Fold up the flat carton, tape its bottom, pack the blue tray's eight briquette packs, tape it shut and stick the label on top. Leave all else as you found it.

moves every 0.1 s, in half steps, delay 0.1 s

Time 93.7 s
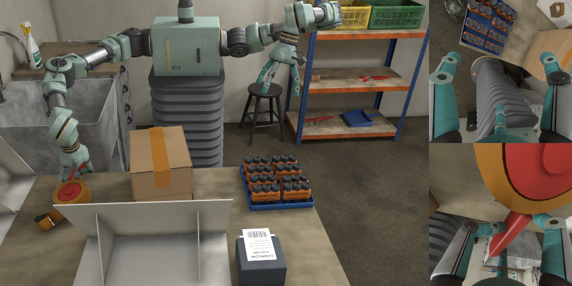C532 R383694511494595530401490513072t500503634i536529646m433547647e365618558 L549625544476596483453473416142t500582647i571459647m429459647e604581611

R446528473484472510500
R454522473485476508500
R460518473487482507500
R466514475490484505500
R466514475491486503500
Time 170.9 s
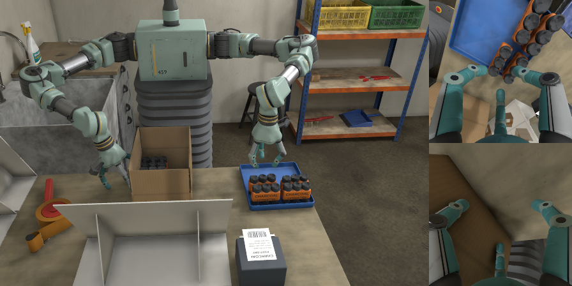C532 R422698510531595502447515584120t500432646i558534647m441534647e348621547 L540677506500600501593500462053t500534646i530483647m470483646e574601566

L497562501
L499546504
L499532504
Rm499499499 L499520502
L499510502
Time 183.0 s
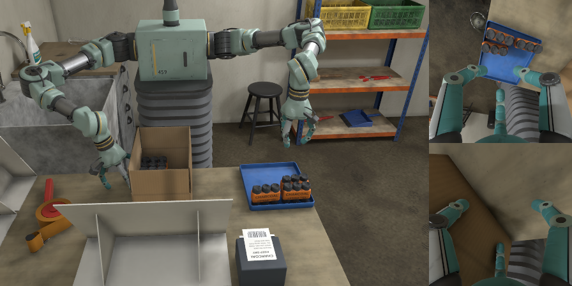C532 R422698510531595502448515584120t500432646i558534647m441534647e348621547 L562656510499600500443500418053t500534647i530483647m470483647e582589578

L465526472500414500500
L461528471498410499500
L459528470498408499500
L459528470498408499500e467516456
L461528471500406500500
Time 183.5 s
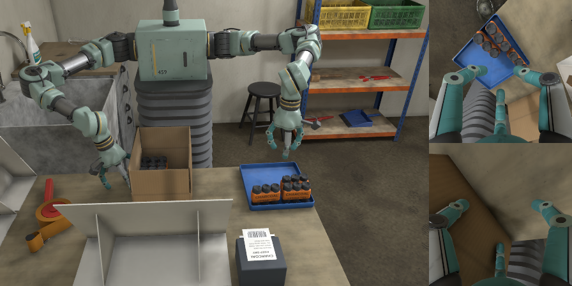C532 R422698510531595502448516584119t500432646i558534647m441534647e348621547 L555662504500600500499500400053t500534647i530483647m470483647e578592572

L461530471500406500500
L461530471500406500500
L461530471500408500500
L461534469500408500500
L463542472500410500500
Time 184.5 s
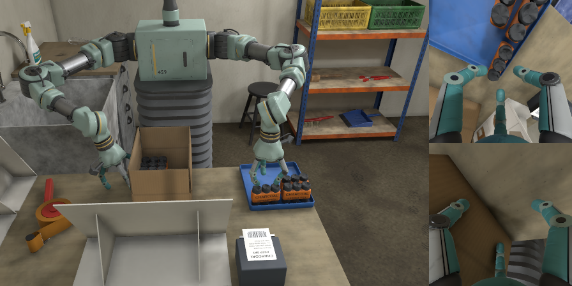C532 R422698510531595502448516584119t500432647i558534647m441534647e348621547 L541683492500600500592500460053t500534647i530483647m470483647e566605557

L499550502
L499532502
L499522504
hold
hold
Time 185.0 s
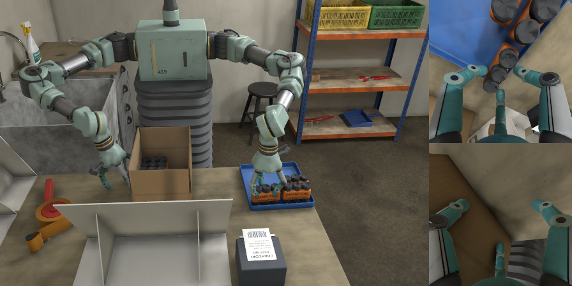C532 R422698510531595502448516584119t500432646i558534647m441534647e348621547 L540692492500600500593500463053t500534647i530483647m470483647e564612555

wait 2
Lt500492500i493504500m508504500
Lt500488500i490506500m511506500
Lt500488500i489506500m510506500
Lt500499499i496503498m503502498
Lt500496496i489507494m508503495
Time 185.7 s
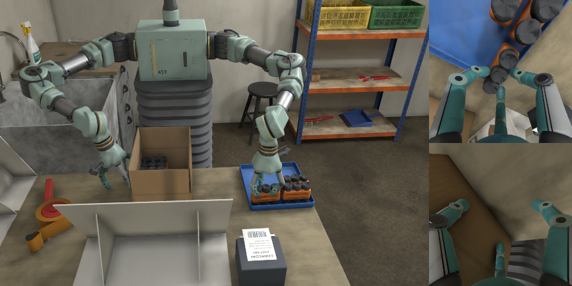C532 R422698510531595502448516584119t500432646i558534647m441534647e348621547 L540693492500600500593500463039t500526647i526485648m477488647e564613555

L499500502t500491495i482511491m513505493
Lt500490496i483510492m513503495
Lt500489497i481511492m514502496
L501498504i482511492m512500497
Li483512492
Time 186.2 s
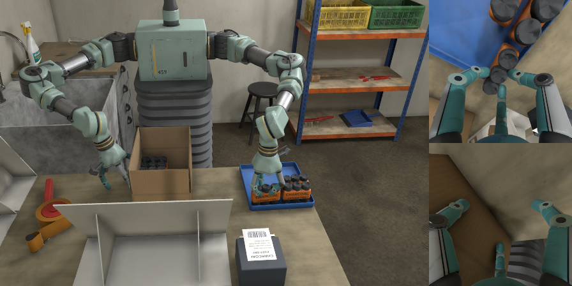C532 R422698510531595502448516584119t500432646i558534647m441534647e348621547 L540693492500600500593500463033t500523645i525485647m480492644e564613555

Lt500492497m512499496
hold
Li483513492m512497496
L501500504
L501498504
L501494504
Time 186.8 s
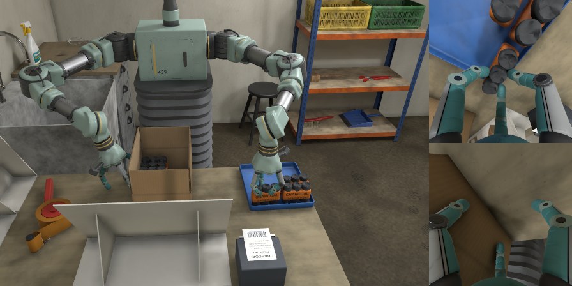C532 R422698510531595502448516584119t500432646i558534647m441534647e348621547 L540693492500600500593500463032t500522645i526485647m481491644e564613555

L501480503m511497497
L501462503
L499434502i481510492m510505495
L499408504
L490382505498504499500
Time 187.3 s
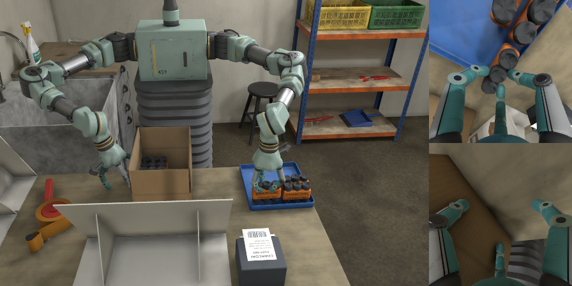C532 R422698510531595502448515584119t500432646i558534647m441534647e348621547 L541689492500600500593500463032t500522645i527485647m482491644e565610556

L475370507498512499500
L448370511498528499500t500493497i482512492m510499497
L414384515498548499500
L387396519496564499500i482513492
L371404523496574499500m510498497
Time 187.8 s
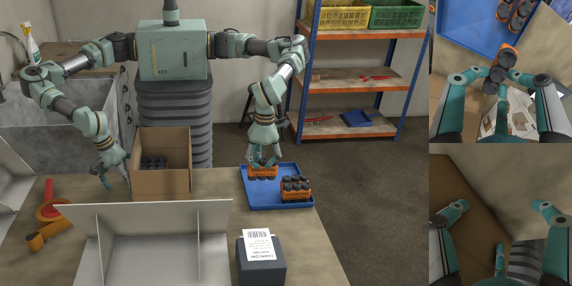C532 R422698510531595502448516584119t500432646i558534647m441534647e348621547 L534665493500600498587499451030t500521645i526485647m483495643e564596558

L367406524496578499500i482513492
L366408526496580501500
L363418524496580501500
L360430526494582500500
L354450526494586500500m510497497
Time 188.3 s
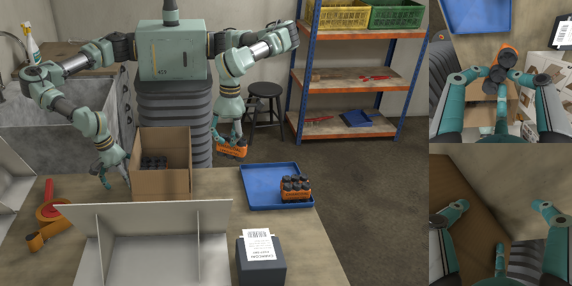C532 R422698510531595502448516584119t500432646i558534647m441534647e348621547 L507646497499600495550496413030t500521645i526485647m483494643e553583554

L347468526494590500500
L343484527494592500500
L341490528494592500500
L354506526494586500500
L379530519496572501500
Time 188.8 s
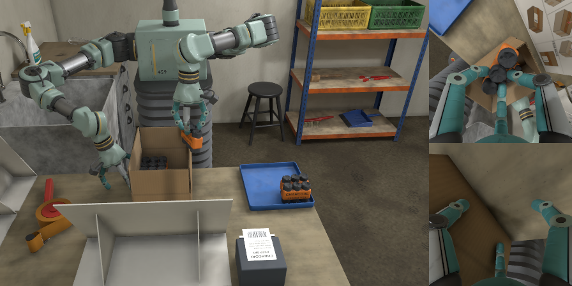C532 R422698510531595502448516584119t500432646i558534647m441534647e348621547 L476640501496600493489492401030t500521645i527485647m484494643e535579548

L415568511497552503500i482514491m510496497
L453608502
L483634495498512506500
L498646493498504506500i480510492m508502496
L502642494
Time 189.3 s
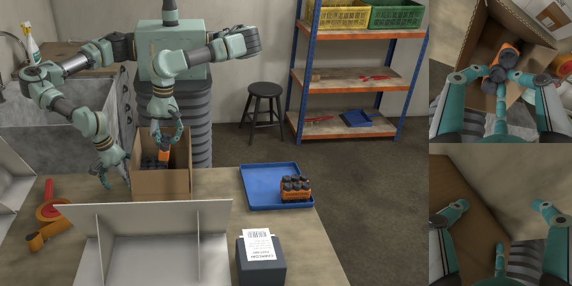C532 R422698510531595502448516584119t500432646i558534647m441534647e348621547 L458655503492599493455490411030t500521645i528486647m484493643e524588542

L504632495
L501618496499500504500
L501606496498500506500
L499586497498500512500i482512492m509499497
L494560498498502520500
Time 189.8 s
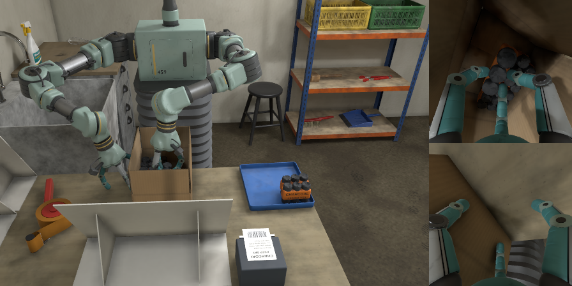C532 R422698510531595502448516584119t500432646i558534647m441534647e348621547 L458682501489599493455488411029t500521644i526484647m483495643e524606539

L490534499498502520500
L487516500499500516500
L489506501500500508500i483513492m510498497
L493500502499500504500
hold
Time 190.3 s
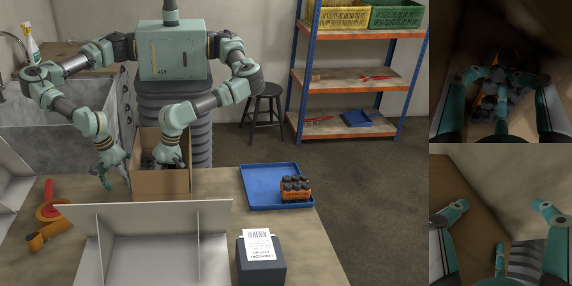C532 R422698510531595502448516584119t500432646i558534647m441534647e348621547 L456691500479597492456483412029t500521645i527485647m484495643e527615539

hold
hold
Lt500495498i486509494m506500498
Lt500498499i495503498m502500499
Lt500501500i501500500m499500500
Lt500502500i501499500m498499500
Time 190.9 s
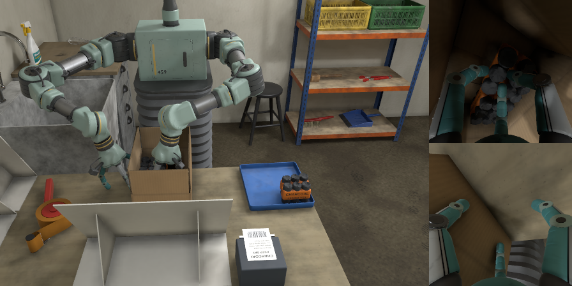C532 R422698510531595502448516584119t500432646i558534647m441534647e348621547 L455691500478597492456483412030t500521644i528485647m484495643e527615539

Lt500504500i502499500m497498500
Lt500505500i502499500m496497501
Lt500509501i504497499m488491503
Lt500509502i502498500m485488504
Lt500509502i499499500m484487504
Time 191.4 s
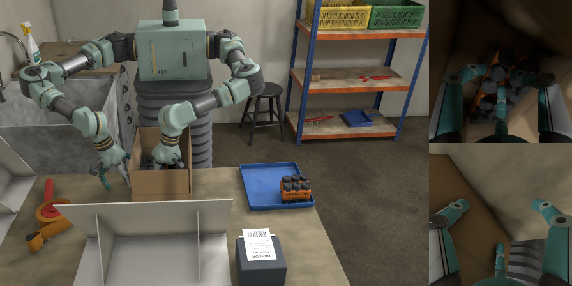C532 R422698510531595502448516584119t500432646i558534647m441534647e348621547 L455691500478597492456483412043t500528645i532482647m479490644e527616539

Lt500509502i497501500m486490503
Lt500508502m487493502
L497494503
L496490505t500506501
Rt500498500 L498476506m492499502
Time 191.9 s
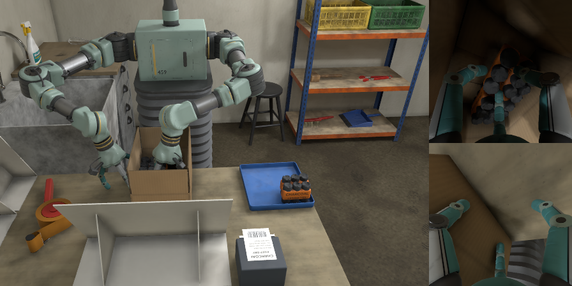C532 R422698510531595501448516584119t500433646i558534647m441534647e347621547 L456691500478597492456483412056t500535647i530483647m469478646e528615539

L500458506m493501502
L502428507500500500500t500496499i495503498m501505499
Rt500497500 L503400509501500498500t500489497i489506496m511510496
L508374513502500494500t500484495i484509494m519512493
L510356514500500494500t500502501i504497502m502501501
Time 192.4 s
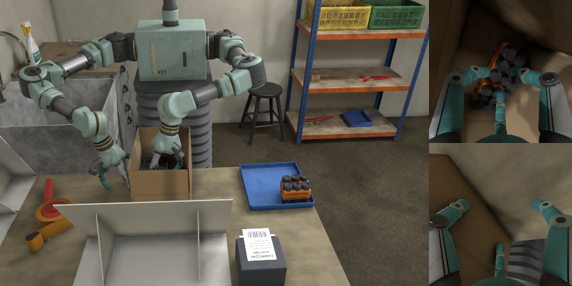C532 R422698510531595501448516584119t500432647i558534647m441534647e347621547 L455679501479597492456483412043t500530645i523487644m472484645e529609539

L514348515500498492500m495497502
L522354515502494492500
L551386512504482493500
L586424506506468495500
L621464500506456495500
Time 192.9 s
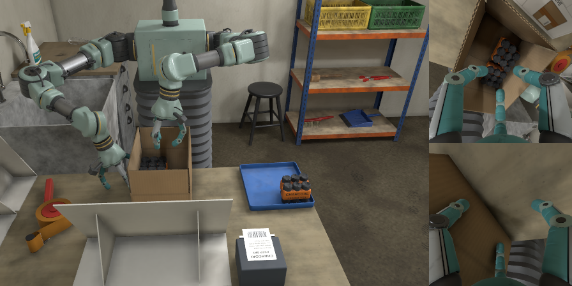C532 R422698510531595502448516584119t500432647i558534647m441534647e348621547 L461652503484598492460486409052t500534647i529483647m471483646e530590543

L645488497507446498500
L656500496507442498500
L659504495507438498500
L659506495508440496500
L659506495508438496500e580502546
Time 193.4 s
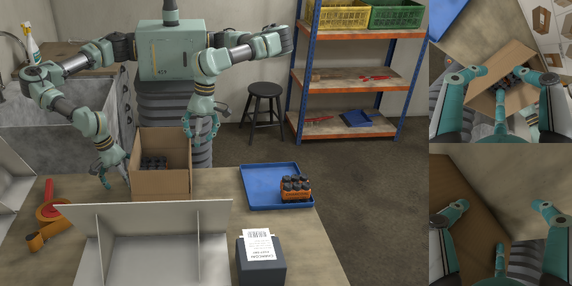C532 R422698510531595502448516584119t500432647i558534647m441534647e348621547 L490650502489599491497491400052t500534647i529483647m470483646e549587551

L658506497508438496500
L659504495507438498500
L659506495507440498500
L659506495507440498500
L659506495508440496500
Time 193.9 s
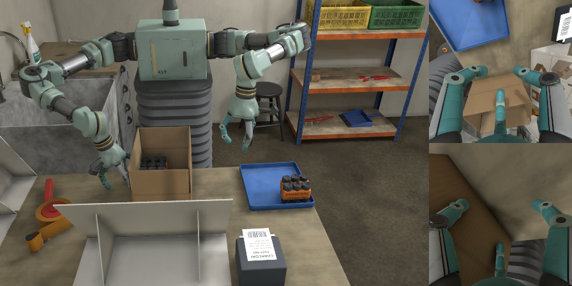C532 R422698510531595502448516584120t500432647i558534647m441534647e348621547 L522652500494600493539496408052t500534647i529483647m470483646e566588561

Rt500499499 L659506495508438496500
L659506495508438496500
L659506495507438498500
L657504494507440498500
L652504495508442496500
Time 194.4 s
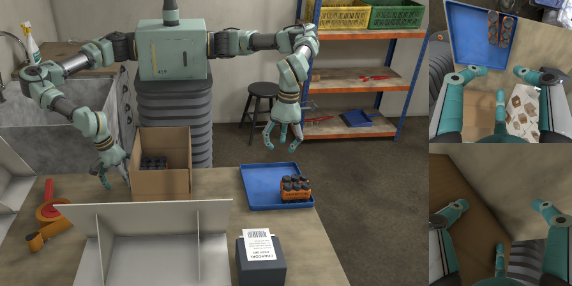C532 R422698510531595502448515584120t500432646i558534647m441534647e348621547 L555653498497600497574500433052t500534647i529483647m470483646e575591569

Rt500499500m499500500 L631504497508450496500
L601502500505460497500
L561500500
L529498503501488498500
hold
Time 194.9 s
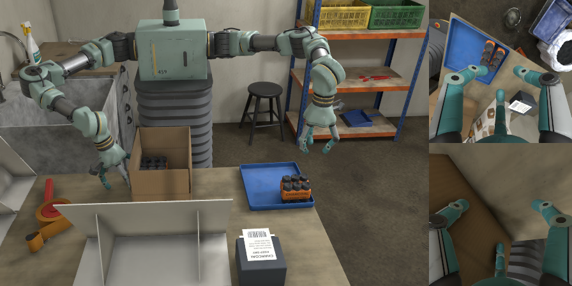C532 R422698510531595502448515584119t500432646i558534647m441534647e348621547 L577654497499600500591501458052t500534647i529483647m470483646e575593569

hold
Rm499501500
Rt500499501
L496510501
Rm499500500 L492536498
Rm500499500 L485574493
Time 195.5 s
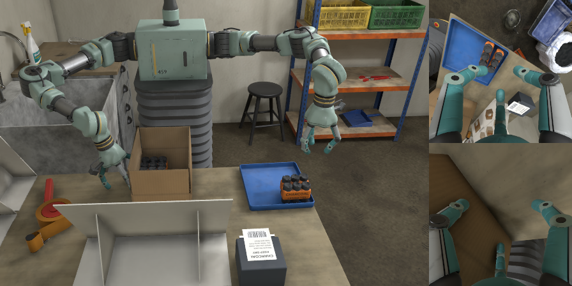C532 R422698510531595501448516584120t500432647i558534647m441535647e348621547 L578655497500600500591500459052t500534647i529483647m470483646e575593569

L478612489
L475634486498500499500
Rt500500499 L476638488
L483618493
L490588497
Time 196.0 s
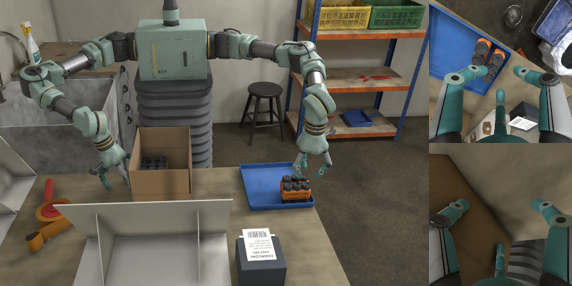C532 R422698510531595501448516584120t500432647i558534647m441534647e348621547 L574679494500600500591500459053t500534647i529483647m470483646e575605565

L496554501
hold
hold
hold
hold
L499500502
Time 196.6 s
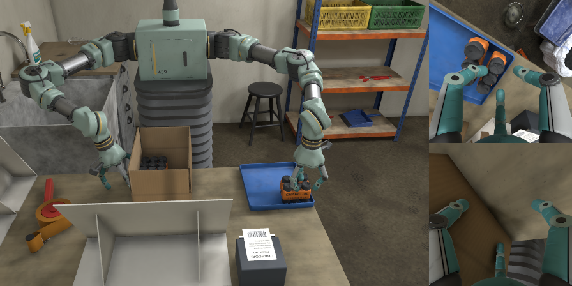C532 R422698510531595502448516584119t500432646i558534647m442534647e348621547 L573688494500600500591500459053t500534647i529483647m470483646e574612563

L499502502
L499506504
Rm499500500 L499510504i501500500
L499514504
Rt500500501 L501516504i501500500
L499514504
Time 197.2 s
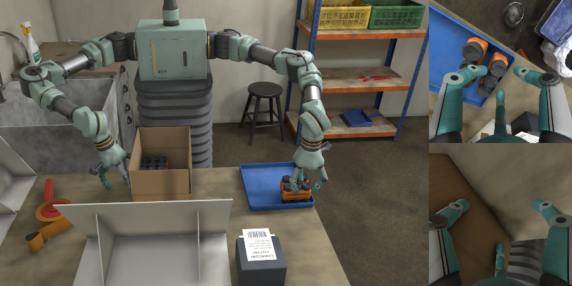C532 R422698510531595502448516584119t500432646i558534647m441534647e348621547 L573690494500600500591500459053t500534647i530483647m470483646e573613563

L499512504
Rt500499500 L499510504
hold
L501504504
L499498504500500500500
Rt500499499
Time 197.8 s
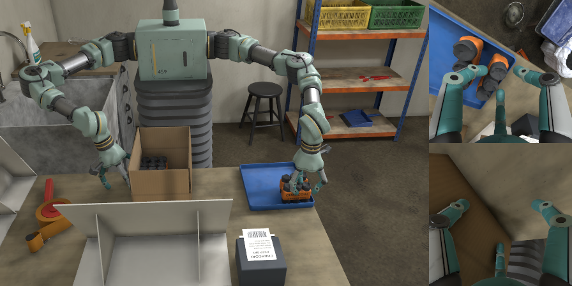C532 R422698510531595502448516584120t500432647i558534647m441534647e348621547 L573692494500600500591500459053t500534647i530483646m470483646e573614563

hold
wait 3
Lt500498500i499499501
Lt500489500i492504501m508505501
L501498503498498499500t500487500i490505500m509506501
Lt500494499i489506499m510506500
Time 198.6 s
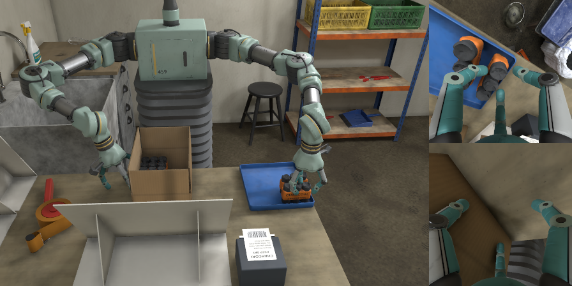C532 R422698510531595502448515584120t500432646i558534647m441534647e348621547 L573692494500600500591500459049t500531647i529484647m471483646e573614563

Li499501499
Lt500495498i493505497m505501498
Lt500489497i486508494m510503496
L499496504t500485495i479512491m515506493
Li478513490m515506493
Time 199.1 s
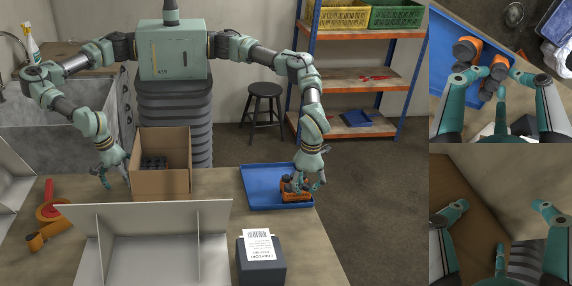C532 R422698510531595502448515584120t500432646i558534647m441534647e348621547 L573692494500600500591500460035t500523646i526484648m479489646e573614563

Rt500499500 Li480514490
Lm510500496
L499498504i481516490m510497497
hold
hold
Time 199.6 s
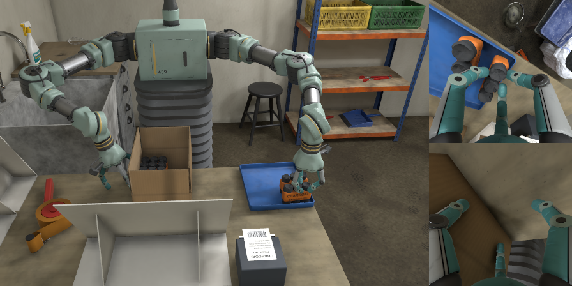C532 R422698510531595502448515584120t500432646i558534647m441534647e348621547 L573692494500600500591500460029t500519645i526483647m483494644e573614563

Rm499499499 L499498504i481516490m510496497
L499500504
Lt501491496i481517490m510495497
L499496504
Rm499500500 L499492504t501492496m509495498
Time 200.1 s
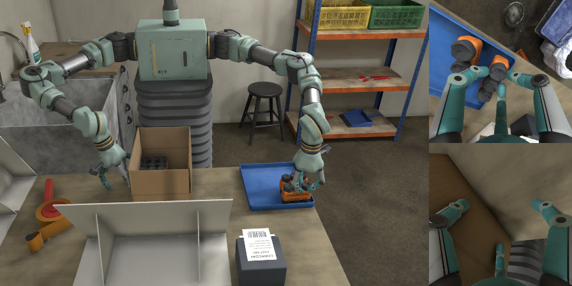C532 R422698510531595502448515584119t500432646i558534647m441534646e348621547 L573693494500600500592500460029t500519645i527484648m484493644e573615563

L501476504
L501456504t500491496i478512491m510504495
Rm499500501 L499426504498500499500
L497398503
L483380507501506498500
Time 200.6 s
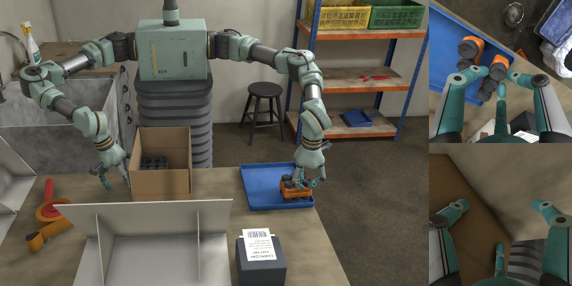C532 R422698510531595502448515584119t500432647i558534647m441534646e348621547 L573687494500600500592500460028t500518645i527483648m485495643e574611564

L465376512501514498500i480515491m510499497
L430390522503530499500
L394412530503544499500
L369430539503556497500
L355442543503562497500i480516490m510498496
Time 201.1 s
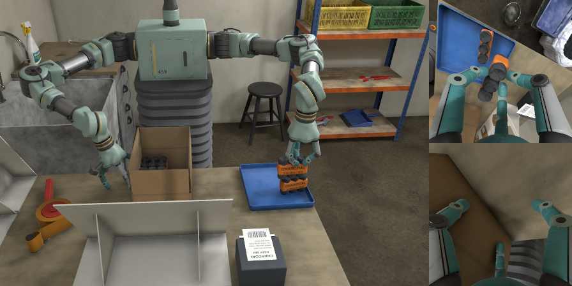C532 R422698510531595502448515584119t500432647i558534647m441534647e348621547 L564665497501600500585499448027t500518645i526483648m485496643e575598567

L350444544505564497500
Rm499500499 L348446543504564499500
L348446543504564499500m510497497
L350446544504564499500
L350446544505564497500i480516491
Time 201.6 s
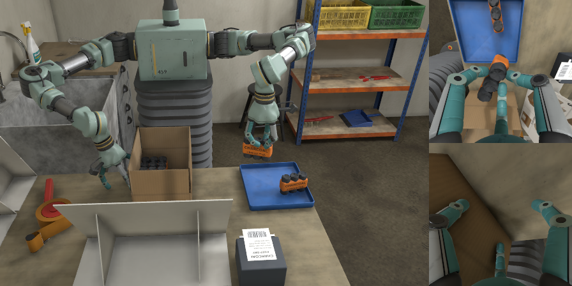C532 R422698510531595502448515584119t500432647i558534647m441534646e348621547 L534654504504600501555499416027t500518645i527484648m486496643e569589564

L350444544503564497500
L350448544503566497500
L350452545503566499500
L348464545505566497500i480516490m510496497
L346474544505566497500
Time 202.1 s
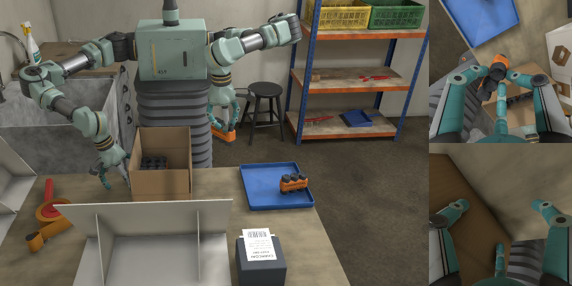C532 R422698510531595502448516584120t500432647i558534647m441534646e348621547 L504644513507600501511500401027t500518645i528484648m486495643e554579557

L346484544505566497500
L346492544504566499500i477512490m508502496
L367518538503556499500
Rt500501500 L398554531503544497500
L437596520501526496500
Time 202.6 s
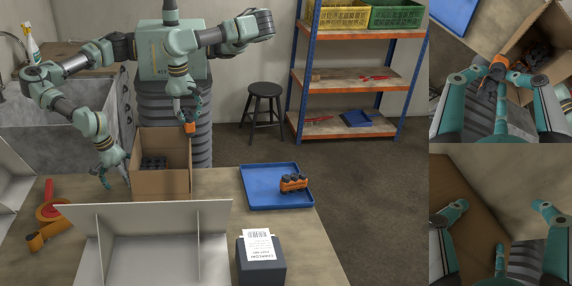C532 R422698510531595502448516584120t500431646i558534647m441534646e348621547 L472641521509600500466503406027t500517644i527483648m486496643e531575549

L467628511501514496500i480515491m510499496
L486644504
L495646503501502498500
L499636502
L501626503i481516491m510498497
